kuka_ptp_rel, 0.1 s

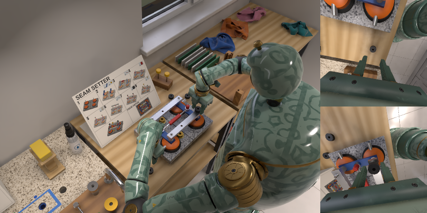R joints 49 45 -57 134 117 -138 -124, 327 -183 153, 0 0 -100, -95 32 0, 40. L joints 64 40 -71 117 109 -121 9, 395 156 141, 0 0 -100, -97 26 0, 38. Torso joints 366. Base. Camera 114 613 1123, 30 -57 -77, -87 -49 2

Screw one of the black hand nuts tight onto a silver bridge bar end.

R: PTP_REL {A1 -0.58, A2 -0.21, A3 0.72, A4 -0.15, A5 0.32, A6 -0.80, A7 -5.43}
R: GRIP(18.0)
